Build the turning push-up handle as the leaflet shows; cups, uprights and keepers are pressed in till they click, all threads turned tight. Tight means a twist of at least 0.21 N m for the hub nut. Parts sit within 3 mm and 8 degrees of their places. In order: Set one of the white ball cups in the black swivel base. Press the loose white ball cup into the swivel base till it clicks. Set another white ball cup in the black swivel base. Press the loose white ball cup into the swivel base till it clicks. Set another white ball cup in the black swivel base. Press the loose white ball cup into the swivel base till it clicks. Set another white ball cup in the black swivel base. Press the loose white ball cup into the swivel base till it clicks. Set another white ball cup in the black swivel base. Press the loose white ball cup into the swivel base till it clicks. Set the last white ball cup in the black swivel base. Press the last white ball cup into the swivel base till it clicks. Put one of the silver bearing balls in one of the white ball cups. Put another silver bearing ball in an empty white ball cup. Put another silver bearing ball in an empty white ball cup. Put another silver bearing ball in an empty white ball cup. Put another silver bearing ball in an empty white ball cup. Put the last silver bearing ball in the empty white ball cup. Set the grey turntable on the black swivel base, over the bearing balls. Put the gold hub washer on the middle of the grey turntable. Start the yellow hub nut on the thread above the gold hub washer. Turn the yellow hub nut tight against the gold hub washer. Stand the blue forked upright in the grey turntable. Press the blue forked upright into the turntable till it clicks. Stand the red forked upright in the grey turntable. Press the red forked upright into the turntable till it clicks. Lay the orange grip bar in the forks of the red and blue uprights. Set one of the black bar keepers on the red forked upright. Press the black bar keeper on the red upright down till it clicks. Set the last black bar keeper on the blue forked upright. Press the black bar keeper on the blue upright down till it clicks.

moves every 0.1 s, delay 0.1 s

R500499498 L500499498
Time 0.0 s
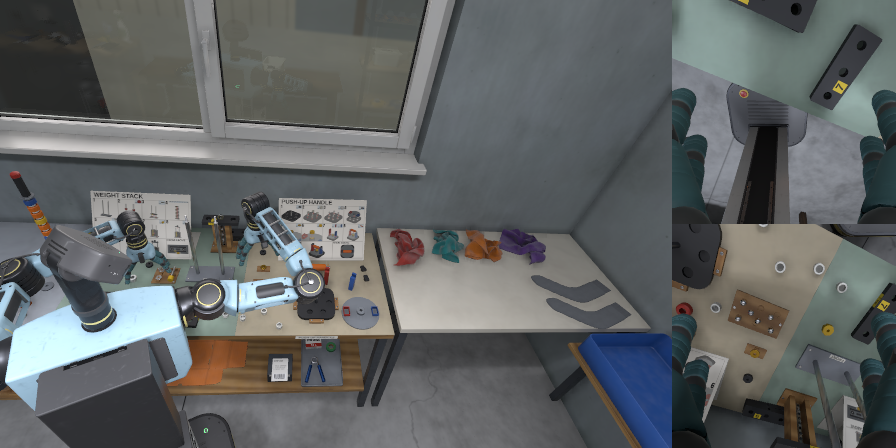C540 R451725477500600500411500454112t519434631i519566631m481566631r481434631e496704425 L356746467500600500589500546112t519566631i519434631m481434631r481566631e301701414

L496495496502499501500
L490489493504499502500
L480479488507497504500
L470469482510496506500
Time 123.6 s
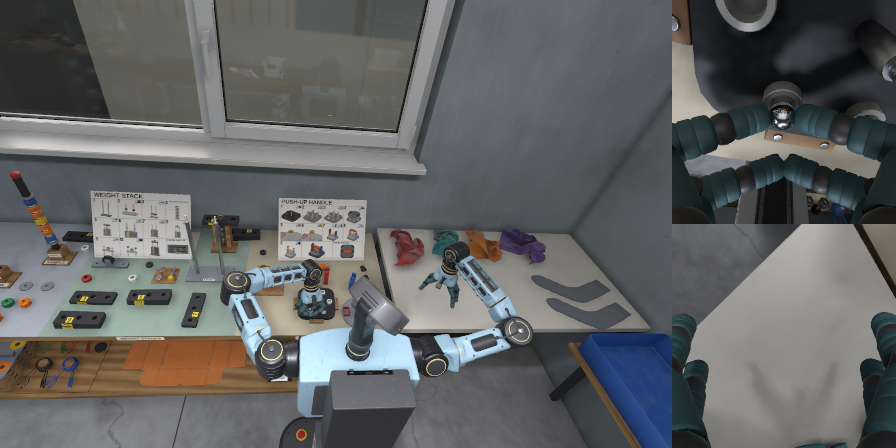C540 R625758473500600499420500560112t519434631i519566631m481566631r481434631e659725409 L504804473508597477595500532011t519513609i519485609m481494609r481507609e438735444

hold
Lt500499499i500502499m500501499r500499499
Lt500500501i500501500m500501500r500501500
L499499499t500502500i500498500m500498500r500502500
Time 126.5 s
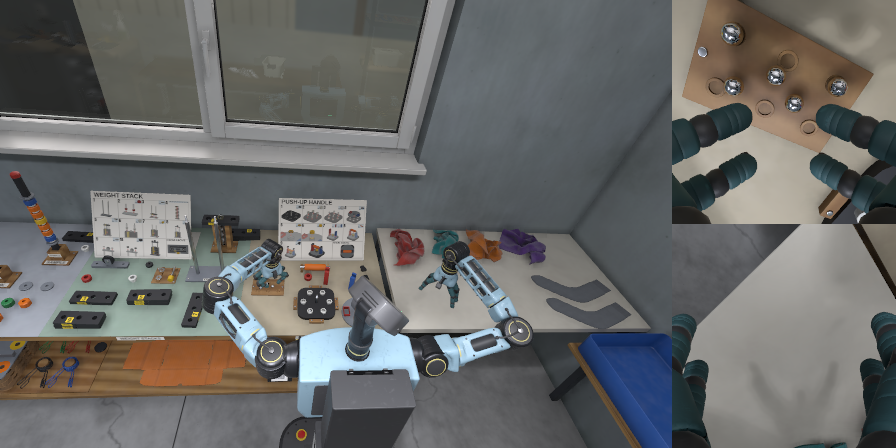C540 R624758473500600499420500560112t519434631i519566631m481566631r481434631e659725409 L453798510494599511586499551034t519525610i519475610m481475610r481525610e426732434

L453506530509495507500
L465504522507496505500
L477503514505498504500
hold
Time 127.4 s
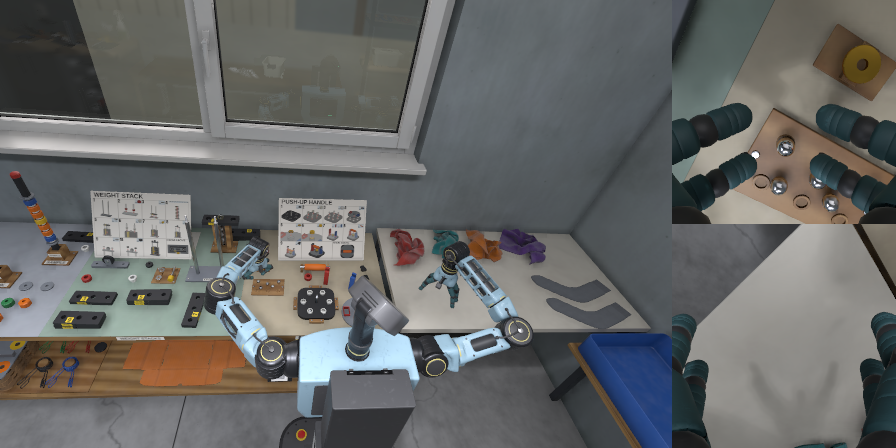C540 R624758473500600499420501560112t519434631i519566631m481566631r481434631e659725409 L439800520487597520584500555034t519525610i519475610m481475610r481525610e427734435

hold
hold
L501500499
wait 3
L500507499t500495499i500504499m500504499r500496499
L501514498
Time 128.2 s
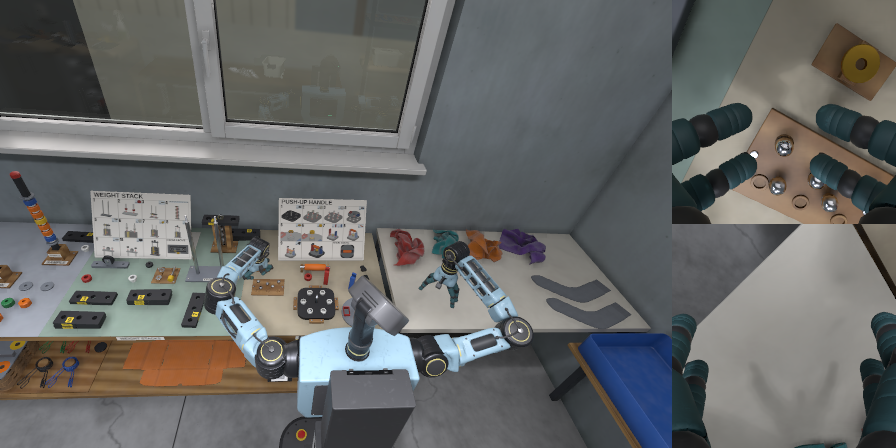C540 R624758473500600499420501560112t519434631i519566631m481566631r481434631e659725409 L439800520487597520584500555034t519525609i519475610m481475610r481525610e427734435

L501520498t500495500i500504500m500504500r500496500
L501522498t500495500i500505500m500505500r500495500
L500518498t500495500i500505500m500505500r500495500
L500513499t500495500i500505500m500505500r500495500
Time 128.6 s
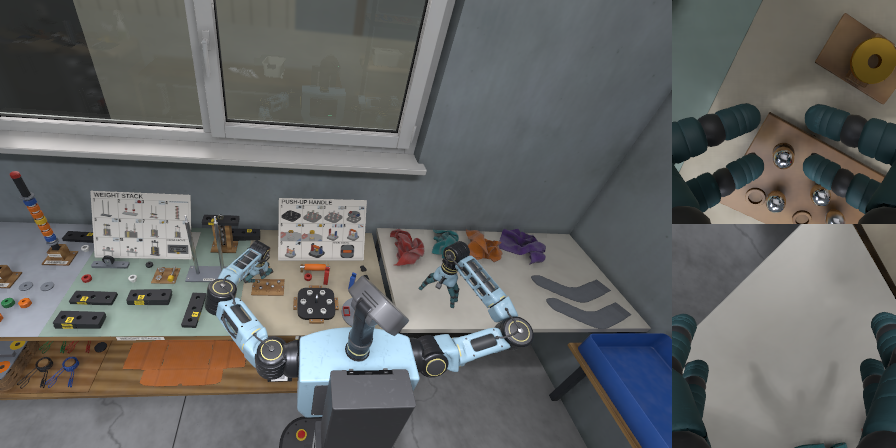C540 R624758473500600499420501560112t519434631i519566631m481566631r481434631e659725409 L439807519487597520584500555020t519517609i519481609m481481609r481519609e428737436

Lt500495500i500505500m500505500r500495500
L500504499t500495500i500505500m500505500r500495500
L500501499t500495500i500505500m500505500r500495500
Lt500495500i500505500m500499500r500501500
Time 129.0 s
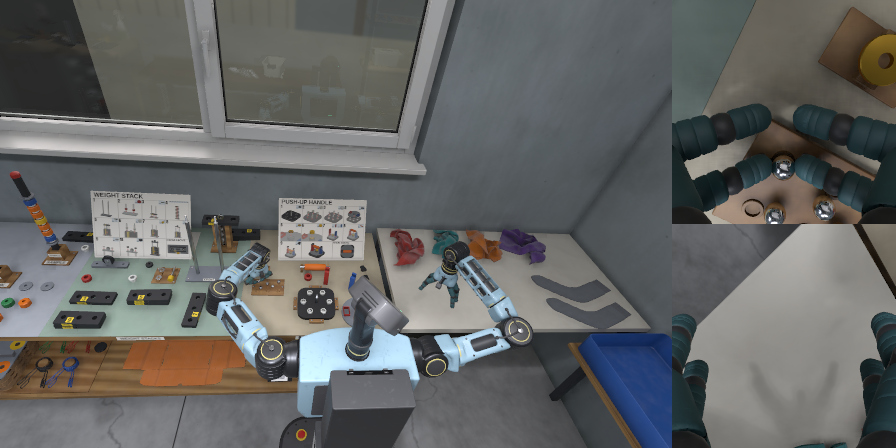C540 R625758473500600499420500560112t519434631i519566631m481566631r481434631e659725409 L439808519487597520584500555008t519511609i519487609m481486609r481514609e428737436

Lt500495500i500505500m500499500r500501500
Lt500495500i500505500
Lt500496500i500505500
Lt500499500i500503500
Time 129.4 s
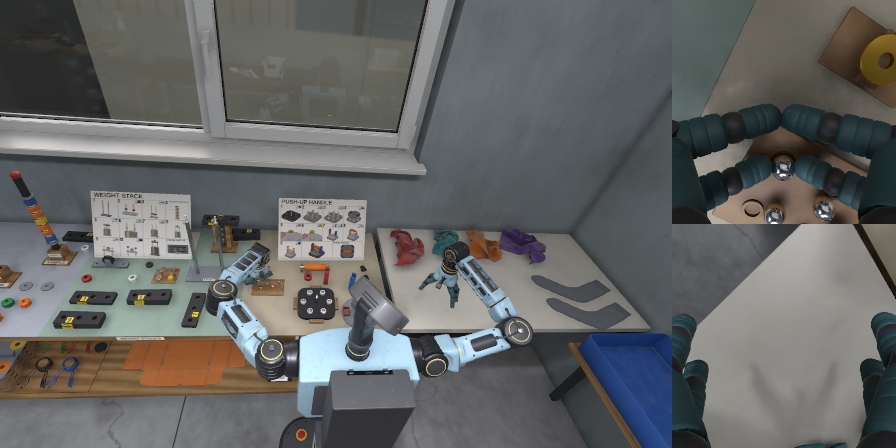C540 R625758473500600499420501560112t519434631i519566631m481566631r481434631e659725409 L439809519487597520584500555000t519505609i519492610m481485609r481515609e428737436

L500498499t500499499i500502498m500503499r500497499
L500494499
L500489499
L500485499
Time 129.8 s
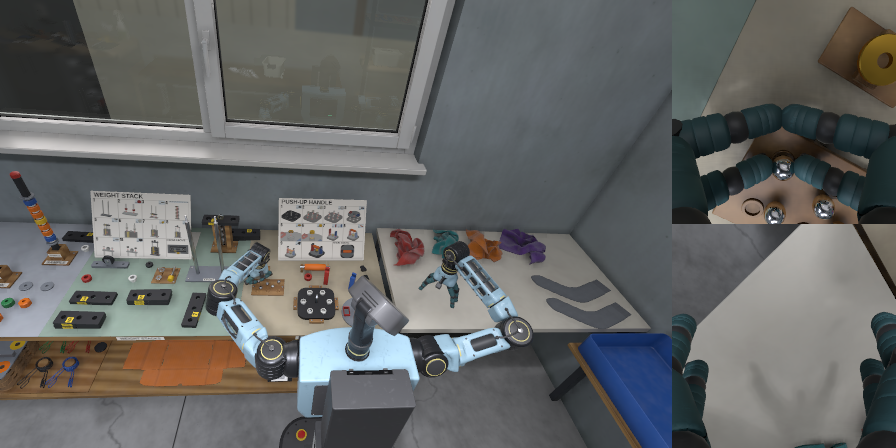C540 R624758473500600499420501560112t519434631i519566631m481566631r481434631e659725409 L439807519487597520584500555000t519505609i519492609m481486609r481514609e428737436

L500487499
hold
hold
hold
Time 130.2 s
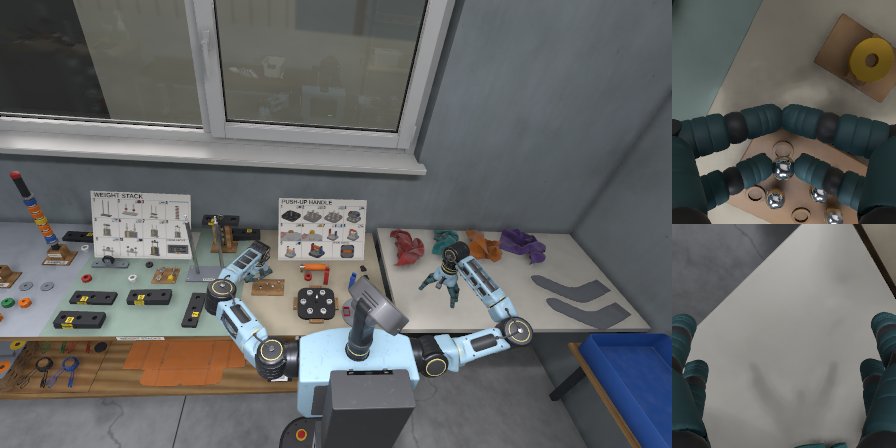C540 R624758473500600499420501560112t519434631i519566631m481566631r481434631e659725409 L439804519487597520584500555000t519505609i519492609m481486609r481514609e427736435

hold
L505493497
L514488496
L529485493e503490502
L544487491e507489506
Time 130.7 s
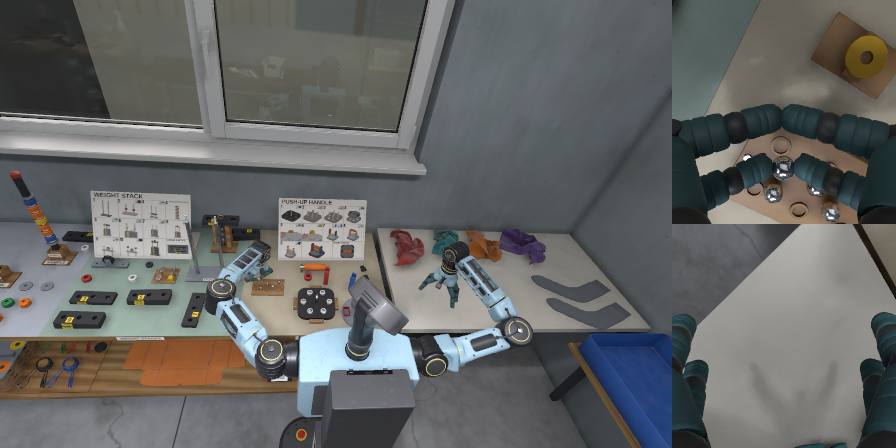C540 R624758473500600499420501560112t519434631i519566631m481566631r481434631e659725409 L442802519487597520584500555000t519505609i519492609m481486609r481514609e427734435

L558490488
L568492485
L575492484
L577493483
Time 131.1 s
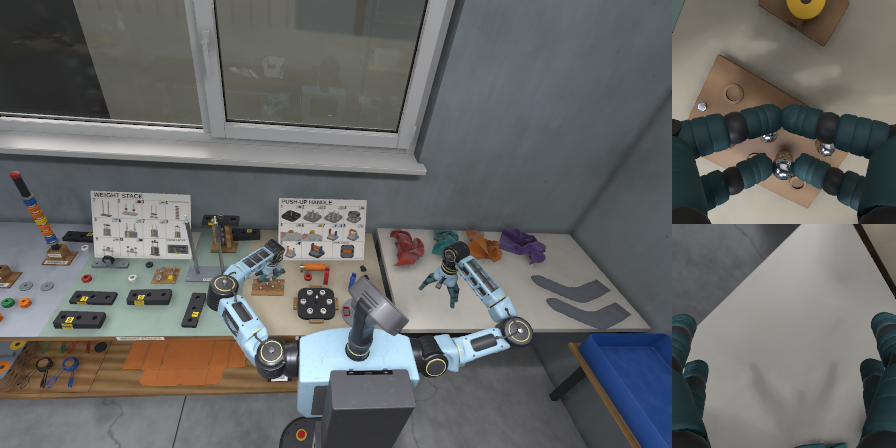C540 R624758473500600499420501560112t519434631i519566631m481566631r481434631e659725409 L460799515486597520584500555000t519505609i519492609m481486609r481514609e431731439

L577494483
L575494484
L568497486
L557500487500500499500e529496517
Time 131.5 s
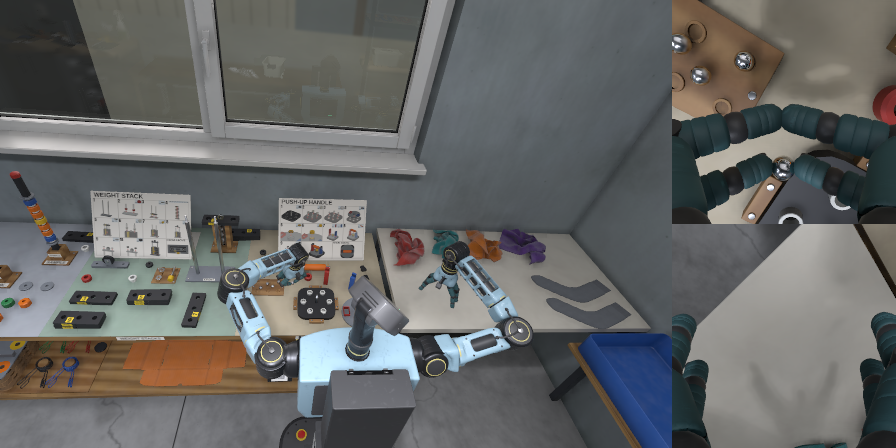C540 R625758473500600499420501560112t519434631i519566631m481566631r481434631e659725409 L481797510486597520583500555000t519505609i519492609m481486609r481514609e438730443

L540506491
L524509494
L512508496
hold
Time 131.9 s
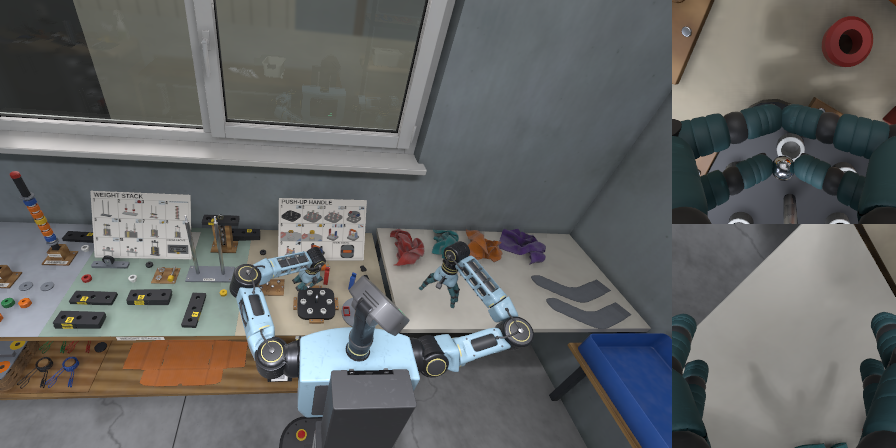C540 R625758473500600499420501560112t519434631i519566631m481566631r481434631e659725409 L497799507486597520583500555000t519505609i519492609m481486609r481514609e446730448

hold
hold
hold
L499505501
L498510501
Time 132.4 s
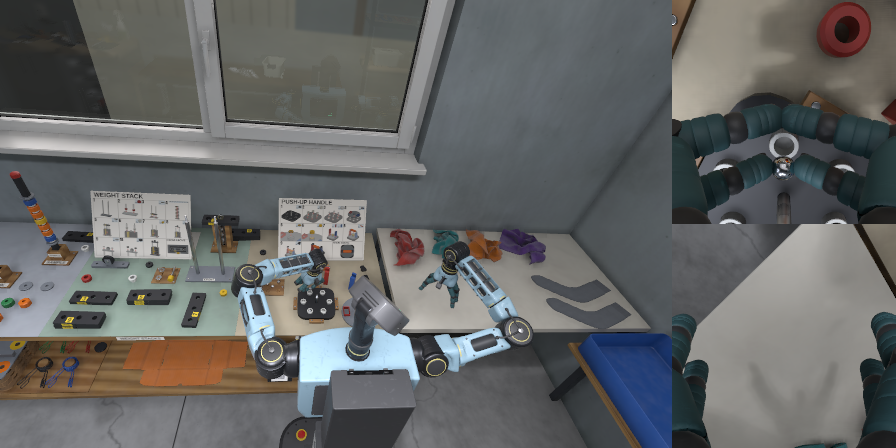C540 R625758473500600499420500560112t519434631i519566631m481566631r481434631e659725409 L497800507487597520583500555000t519505609i519492609m481486609r481514609e446730448

L499512501
L499511500
L499508500
L499505499
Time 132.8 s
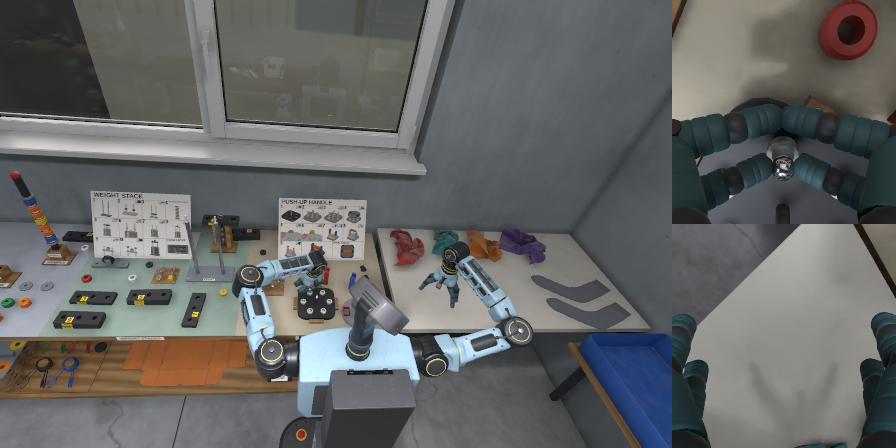C540 R625758473500600499420501560112t519434631i519566631m481566631r481434631e659725409 L497803507487597520584500555000t519505609i519492609m481486609r481514609e447732449

hold
L499501499
hold
hold
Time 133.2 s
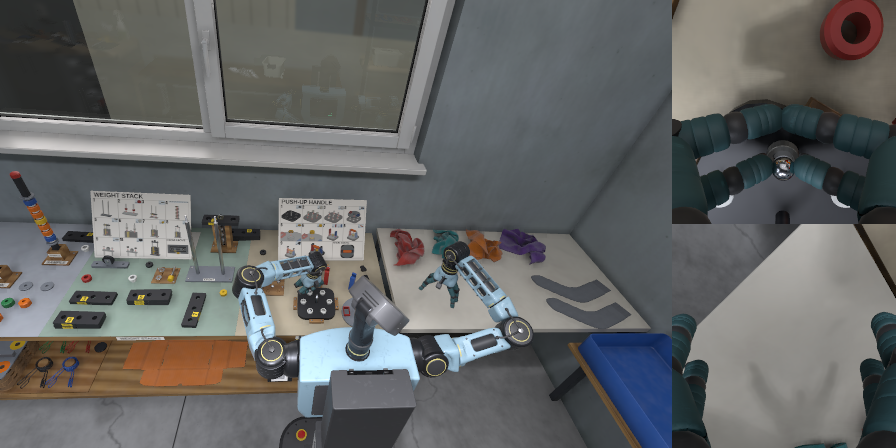C540 R625758473500600499420500560112t519434631i519566631m481566631r481434631e659725409 L497805507487597520583500555000t519505609i519492609m481486609r481514609e447732449

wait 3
L498500499
hold
hold
Lt500500499i500501499m500502499
Lt500505500i500497499m500499499r500501499
L499499499t500513501i500489501m500493500r500507500
Lt500518501i500484501m500490501r500511501
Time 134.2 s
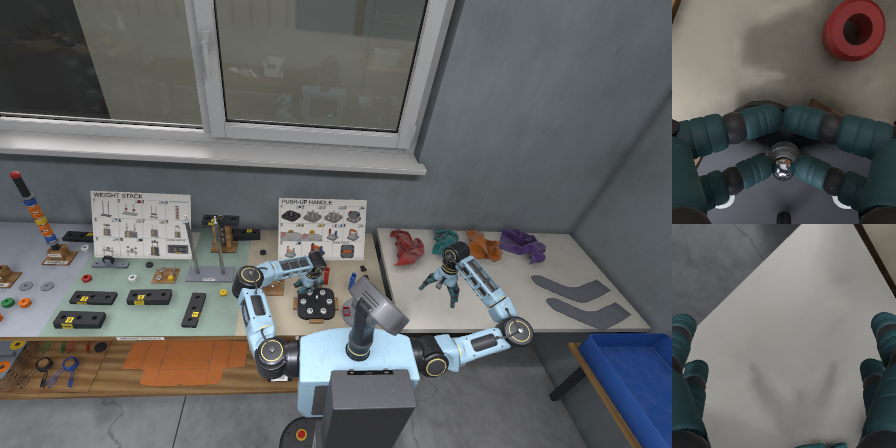C540 R625758473500600499420501560112t519434631i519566631m481566631r481434631e659725409 L497805507487597520583500555006t519511609i519489609m481484609r481516609e447732449

Lt500514501i500486501m500491501r500510501
Lt500508500
hold
Lr500501500
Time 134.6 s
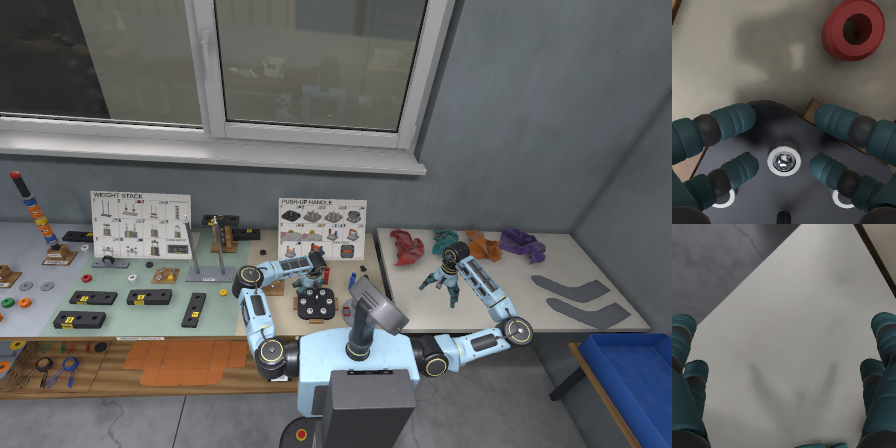C540 R625758473500600499420500560112t519434631i519566631m481566631r481434631e659725409 L497804507487597520583500555034t519525610i519475610m481475610r481525610e447732449

hold
L499498499
L499497499
L499491499
L498486499500501500500
L491482498498506499500
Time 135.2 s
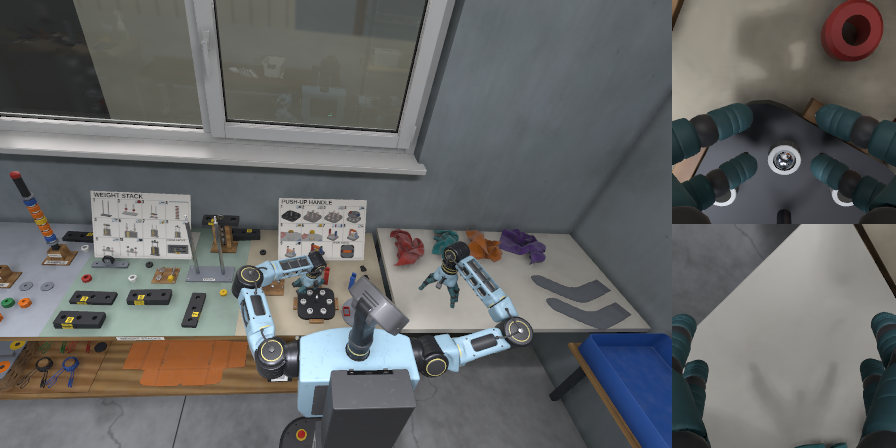C540 R625758473500600499420501560112t519434631i519566631m481566631r481434631e659725409 L497803507487597520584500555034t519525610i519475610m481475610r481525610e446731448

L481482497496513497500
L465486496492523496500
L451492494489532495500
L441498493486539496500
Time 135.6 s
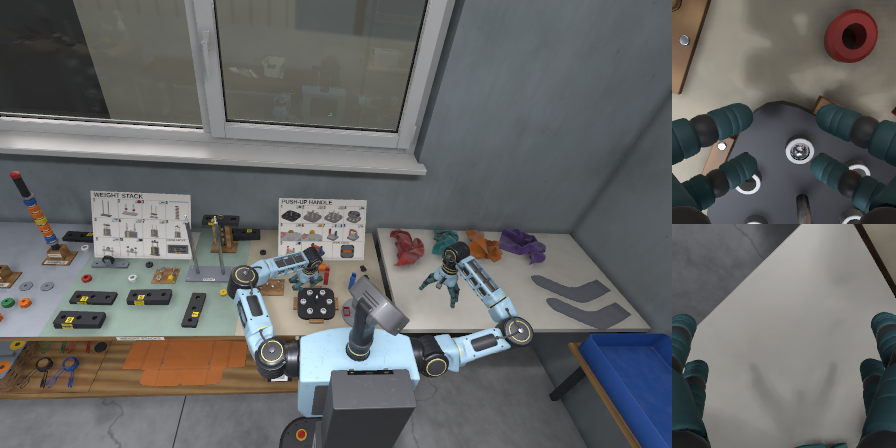C540 R625758473500600499420500560112t519434631i519566631m481566631r481434631e659725409 L491798507492598517591500541034t519525610i519475610m481475610r481525610e439730444

L436501493484543496500
L434503492483545498500
L433503492483546500500
L434504492483546502500
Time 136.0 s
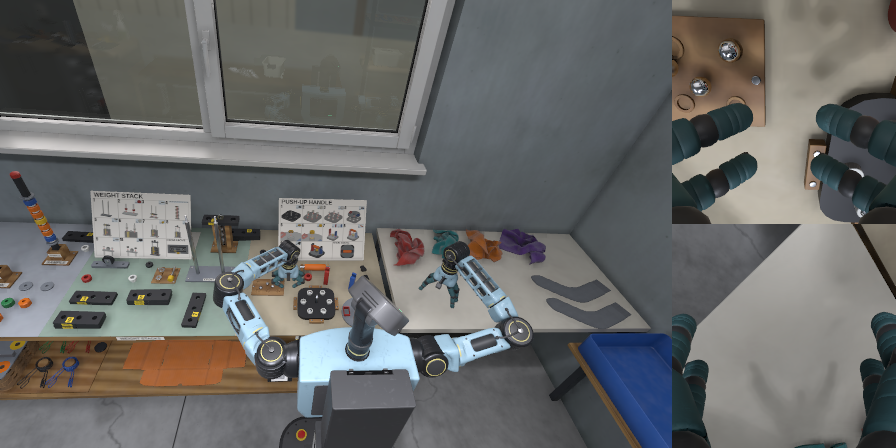C540 R625758473500600499420500560112t519434631i519566631m481566631r481434631e659725409 L471798505500600501600500497034t519525610i519475610m481475610r481525610e431733439

L436503492484545504500
L443503492486541505500
L451502493488535506500
L463502495491527506500
